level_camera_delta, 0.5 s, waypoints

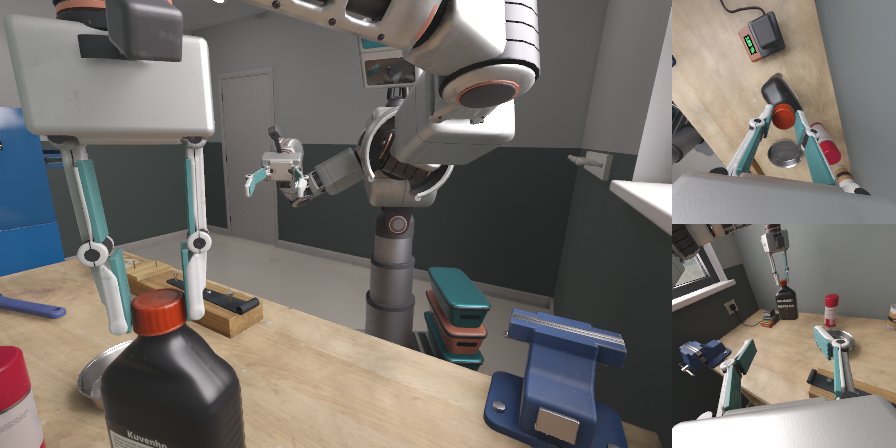R -133 103 718, 3 26 -97, -100 -1 -3, 98. L -135 117 232, 1 100 0, -91 1 -42, 36. Camera 395, 0 24 97, 100 -1 0

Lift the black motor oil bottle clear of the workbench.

R500499501 L500457601500536501491
